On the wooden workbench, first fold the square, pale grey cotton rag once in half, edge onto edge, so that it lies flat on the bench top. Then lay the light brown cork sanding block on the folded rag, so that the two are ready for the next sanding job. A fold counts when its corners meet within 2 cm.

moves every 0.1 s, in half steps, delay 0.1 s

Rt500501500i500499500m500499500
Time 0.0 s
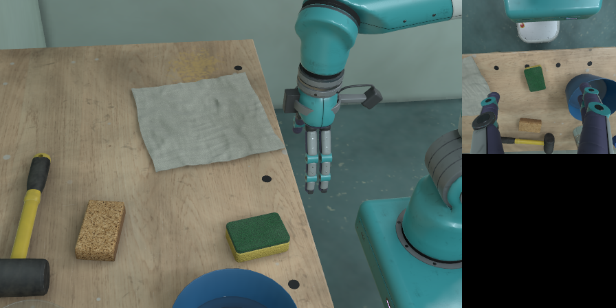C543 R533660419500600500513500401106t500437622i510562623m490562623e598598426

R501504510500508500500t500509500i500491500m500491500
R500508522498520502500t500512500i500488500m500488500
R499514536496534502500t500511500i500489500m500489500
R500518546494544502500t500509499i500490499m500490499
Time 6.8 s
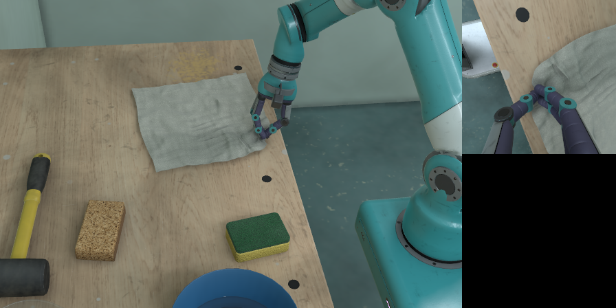C543 R524707488480596479402482511000t500494623i510501624m490504624e569612460

R492484503t500505497i500495497m500495498
Rt500510495i500491495m500491496
Rt500514492i500487493m500487494
Rt500514492m500487494
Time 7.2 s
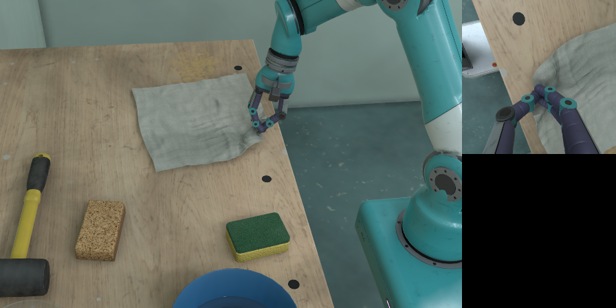C543 R523704488480596479402482511000t500497622i510500623m490503623e569612460

hold
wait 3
R491494509
R481486518500498500500
R472480522502496498500
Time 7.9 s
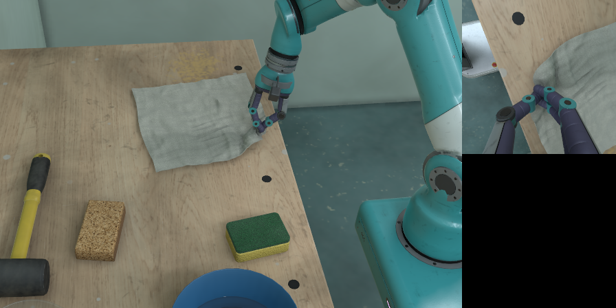C543 R522704489480596479402482511000t500497622i510499623m490502623e568613460

R464476527506492496500
R454474530511486493500
R442476529517480491500
R428478526521470486500
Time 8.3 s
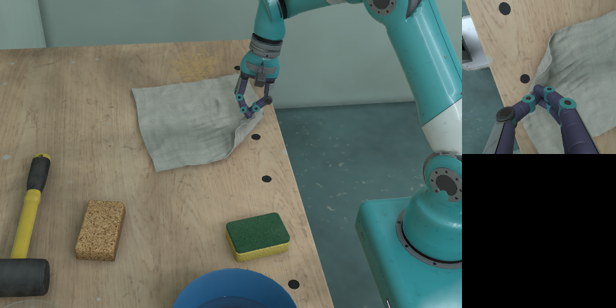C543 R513698495485597483401486502000t500497622i510499623m490502623e562617462

R417482521525462484500
R409490513527454484500
R402496506527448484500
R402500498531442486500
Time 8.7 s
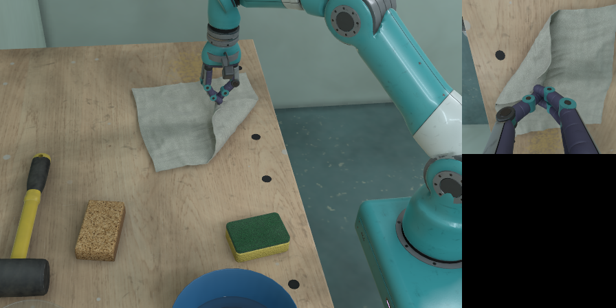C543 R496696499500600498404500472000t500497622i510499623m490502623e546632462

R405502491533438489500
R416502483535434491500
R428502478536434493500
R442502473533434489500
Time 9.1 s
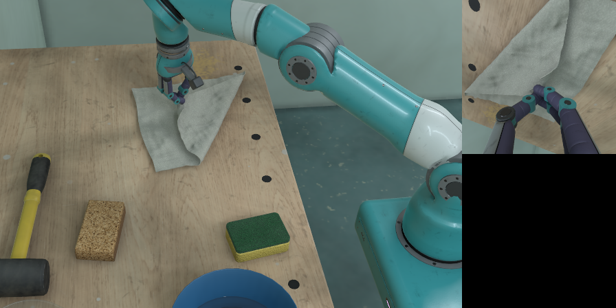C543 R478696497504597523427519434000t500498621i510499623m490502623e534646455

R455504465529434482500
R469504458524438472500
R482504451519442464500
R496508444513446461500
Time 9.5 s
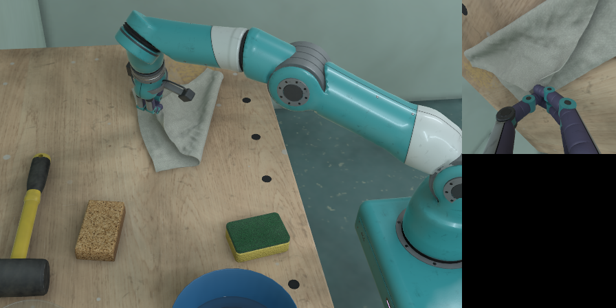C543 R469697490504590543469542415000t500498621i510499623m490502623e530648445

R507510439509454459500
R515510441503466462500
R518512444499476466500
R516510455498484472500
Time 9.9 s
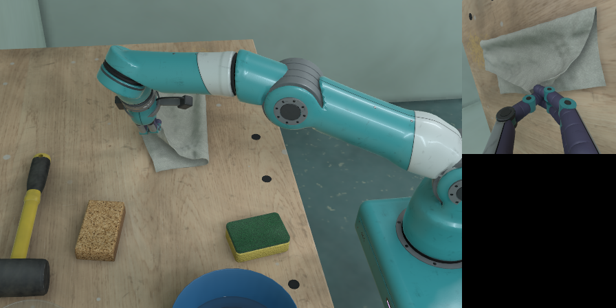C543 R471699478514585550509549413000t500498621i510499623m490502623e528649437

R517508465498490480500
R510506479499496488500
hold
hold
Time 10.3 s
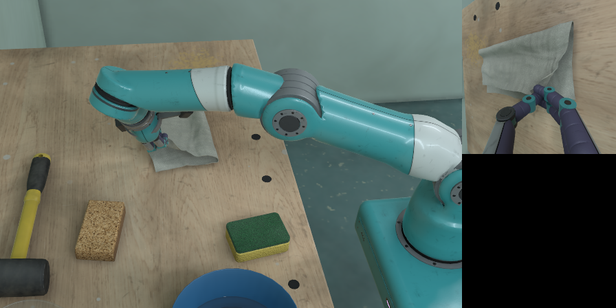C543 R474700471521584551521547414000t500498621i510499623m490502623e527651435

hold
hold
hold
R506500494500500498500
R511502485500500496500
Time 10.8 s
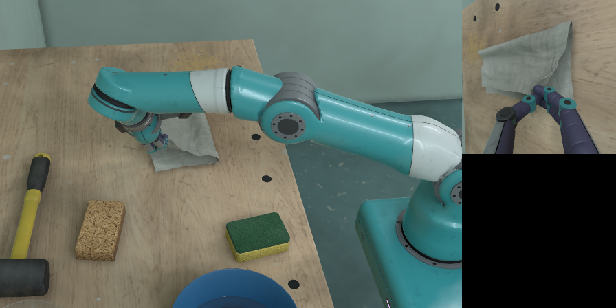C543 R474700471522584551521547414000t500498621i510499623m490502623e527650435

R511508481500502494500
R509514481500502494500
R503520488500502494500
R500522494
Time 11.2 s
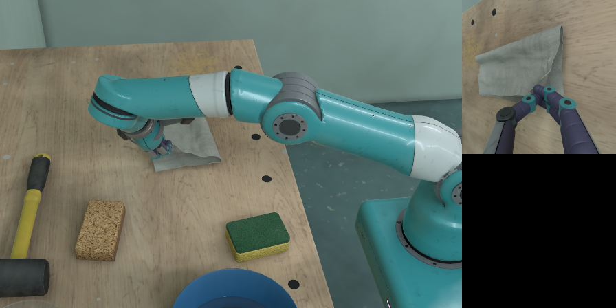C543 R476702467525583550522546414000t500498621i510499623m490502623e527651433

R498520498
R500516498
hold
hold
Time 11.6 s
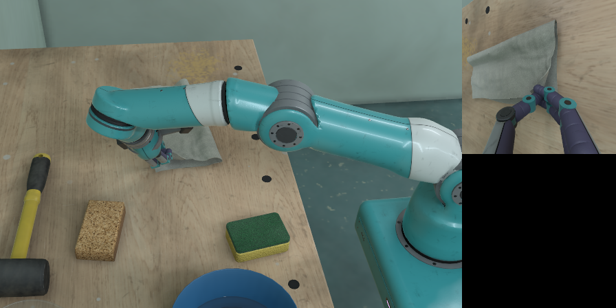C543 R476706467527582550522545414000t500498621i510499623m490502623e526653433

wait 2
Rt500509495i500492496m500492496
R498496498t500496499i500505499m500505499
R500484498498504504500t500482501i500518501m500516500
R502474500497510512500t500478501i500521500m500522500
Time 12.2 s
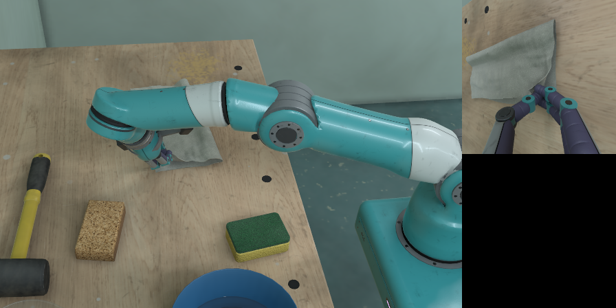C543 R476705466526583549521545413000t500494621i510503623m490504622e526652433

R504470506496522526500t500481501
R509472507495530539500t500489500i500514499m500513500
R511480509492538545500t500495500i500508500m500506500
R513486511488542547500
